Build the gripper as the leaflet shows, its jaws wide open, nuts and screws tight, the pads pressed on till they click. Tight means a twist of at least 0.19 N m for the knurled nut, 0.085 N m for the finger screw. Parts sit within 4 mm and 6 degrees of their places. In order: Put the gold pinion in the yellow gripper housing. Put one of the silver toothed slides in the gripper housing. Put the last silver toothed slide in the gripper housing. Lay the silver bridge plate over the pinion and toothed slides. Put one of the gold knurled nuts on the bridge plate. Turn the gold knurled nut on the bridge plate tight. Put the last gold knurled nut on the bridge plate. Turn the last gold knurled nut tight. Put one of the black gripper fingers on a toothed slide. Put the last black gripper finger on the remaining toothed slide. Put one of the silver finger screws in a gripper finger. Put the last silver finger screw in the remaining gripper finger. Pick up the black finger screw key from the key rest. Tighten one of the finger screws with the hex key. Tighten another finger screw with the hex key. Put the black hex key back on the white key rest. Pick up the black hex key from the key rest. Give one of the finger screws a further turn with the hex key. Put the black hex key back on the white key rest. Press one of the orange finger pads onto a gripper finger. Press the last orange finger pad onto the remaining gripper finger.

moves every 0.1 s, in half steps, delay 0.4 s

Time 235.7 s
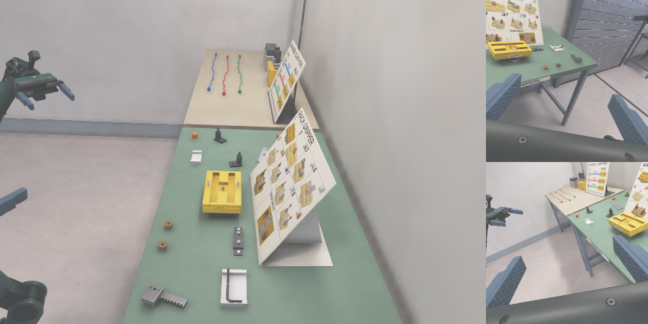C532 R396595375525517595596508473110e358656313 L359610501573523435434497425110e278654508

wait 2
R502502504498500502500
R501504512496500504500
R503506520492500506500
R505510526488500507500
R506516528486500507500e517474479
R506522532483502509500e517470475
R508528534479504513500e521464473
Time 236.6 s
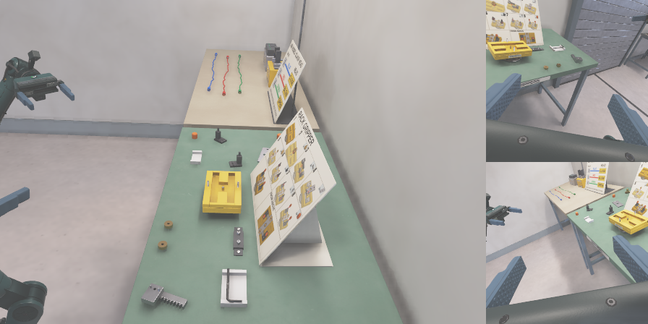C532 R396596378524522595596510473110e360655312 L359610501573523435434497425110e278654508

R510536535477506513500e522458471
R510542531475510513500e520456469
R513550523473512513500e520452469
R515556517471514512500e518446467
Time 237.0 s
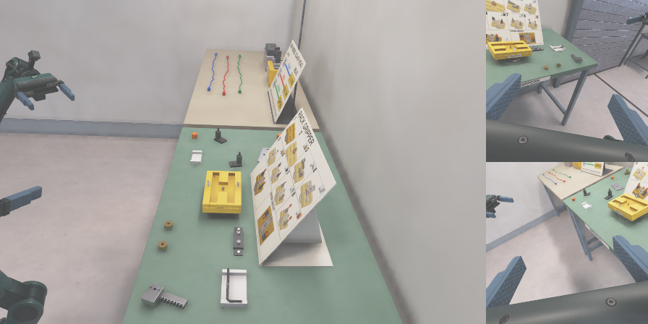C532 R398600384524533591595513471110e363650309 L359610501573523436434497425110e278654508

R518564507471518514500e512446465
R518568497473522513500e504446464
R519568485473524511500e500448466
R521568475473526511500e498450466
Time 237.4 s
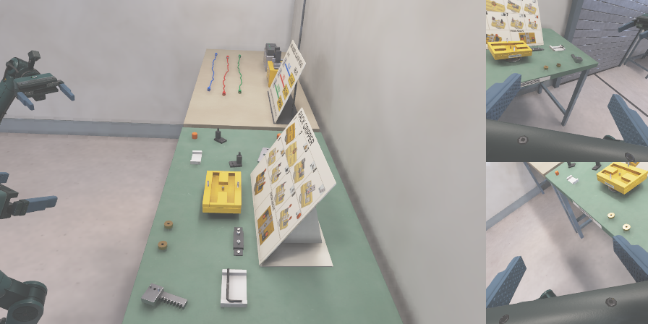C532 R401612391526556579590516459110e368637300 L359610501573523436434497425110e278654508

R522568467475526509500e494448468
R520564459478526507500e490452469
R517558453480526505500e487456473
R515554451482526505500e485462473
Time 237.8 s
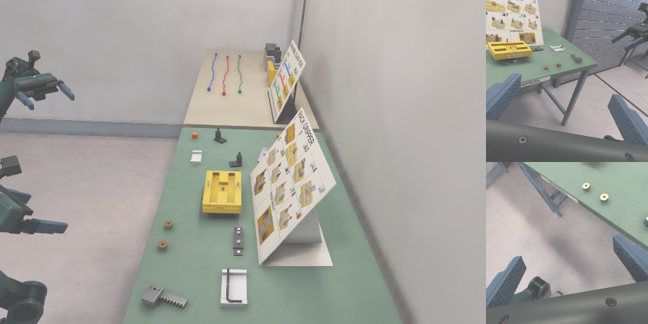C532 R405627388533573560579513440110e369626293 L359610501573523436434497425110e278654508

R513548453486524505500e485466479
R510540454488520503500e483472479
R508532458490516501500e485478485
R504524466492514502500e489484489
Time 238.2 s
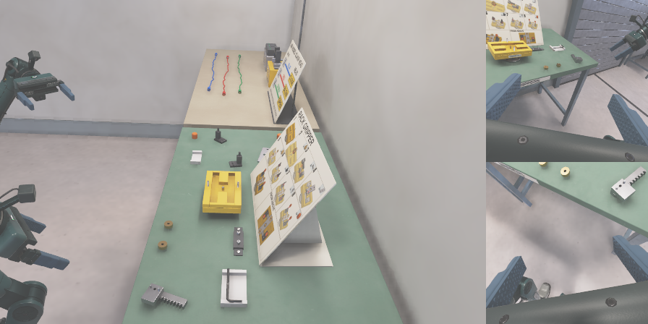C532 R409639379539582543567507426110e367618288 L359610501573523435434497425110e278654508

R503518476494510502500e492488492
R501512486496506502500e496492496
R500504494
hold
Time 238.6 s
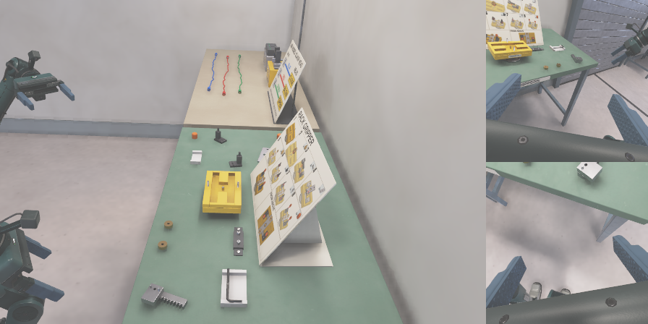C532 R411648368543586528554501416110e363611283 L359610501573523435434497425110e278654508

hold
hold
R500494500 L500494500
R500478500e500480500 L500478500e500480502
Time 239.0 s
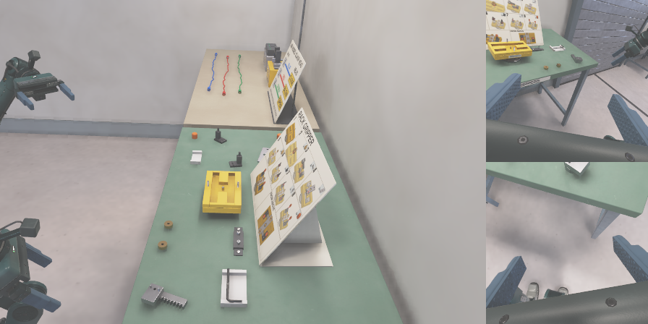C532 R411650366543587526552500414110e362610283 L359610501573523436434497425110e278654508

R500462500e500462500 L500462500e500462500
R500454500e500454500 L500454500e500454500
R500456500e500456500 L500456500e500456500
R500464500e500460500 L500464500e498462496
R500480500e500474500 L500480500e498476496
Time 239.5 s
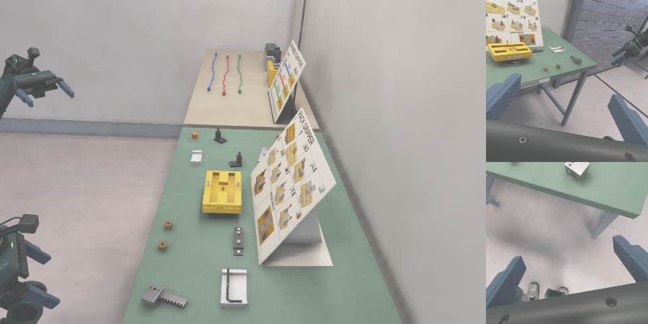C532 R411645366543587526552500414110e362606283 L359605501573523435434497425110e278649509

L500494500
hold
hold
hold
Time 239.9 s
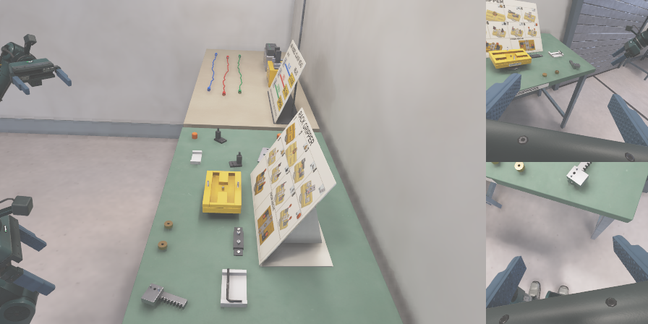C532 R411637366543587526552500414110e362598283 L359597501573523436434497425110e278642508

hold
B501501500
B505504499
B510508497
B515512495
B521515493
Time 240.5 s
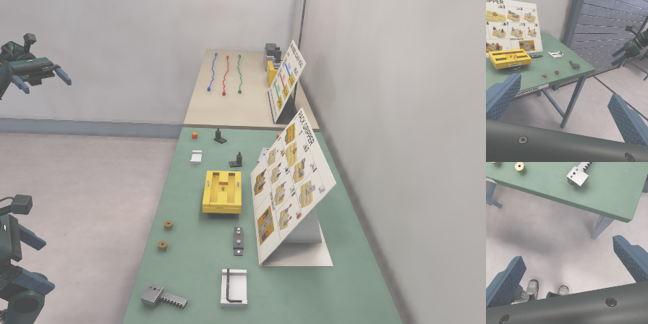C532 R411637366543587526552500414110e362597283 L359597501573523435434497425110e278641508

B526519492
B530523491
B534526490
B537528488
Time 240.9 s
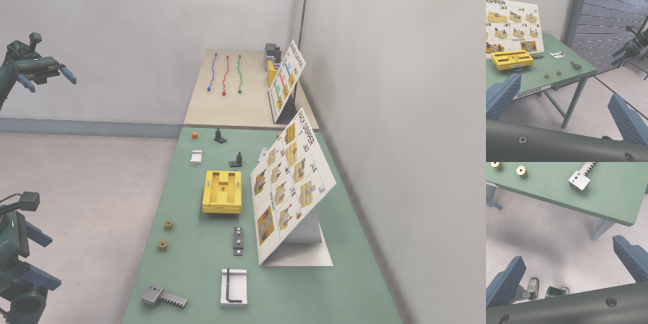C532 R414637369543587526551500414110e364597286 L363597504572523435434497425110e282641512

B540530487
B543532487
B546534486
B548536485
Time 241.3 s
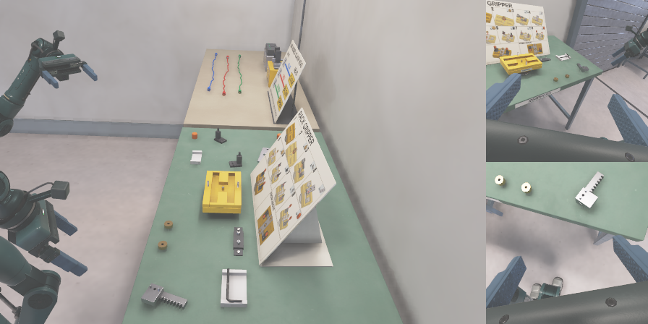C532 R424637379544587524549500413110e372597296 L376597515570523433432497427110e296641525

B549537485
B549537485
B549537485
B548536485
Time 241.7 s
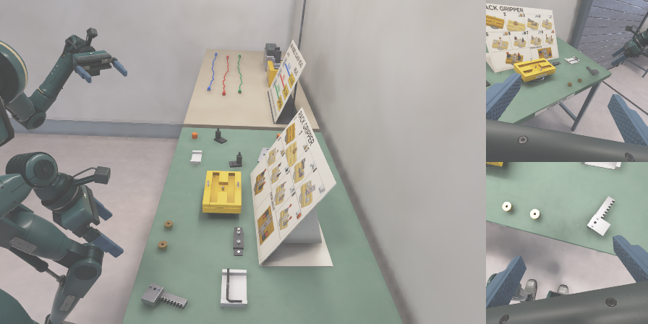C532 R438637391545587522545500411110e383597311 L396597529568523430429497430110e316641543

B547535485
B546534486
B544533487
B540531488
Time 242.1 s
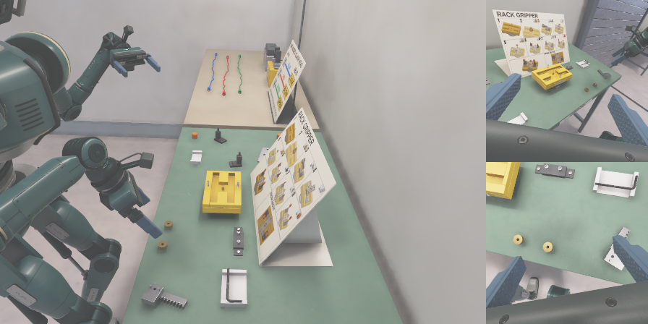C532 R456637405546587520541500409110e396597328 L420597545564523427425497433110e341641563

B537528488
B533525489
B529522491
B525519493
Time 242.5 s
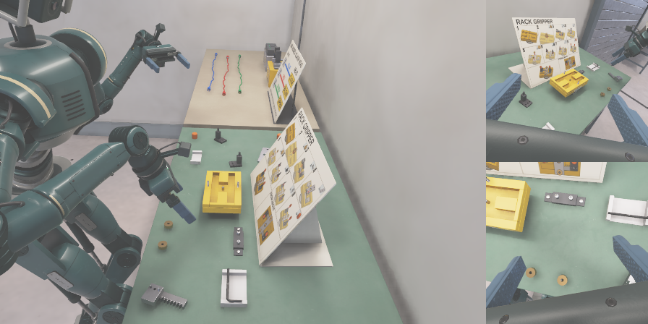C532 R474637419546587518536500407110e413597347 L446597561561523424422497437110e370641584

B520515494
B515511495
B510507497
B505504499
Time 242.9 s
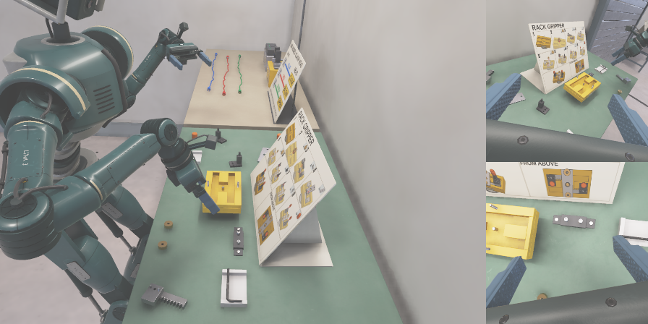C532 R486637427547587517533500406110e422597356 L462597569558523422420497440110e386641594

hold
hold
hold
hold
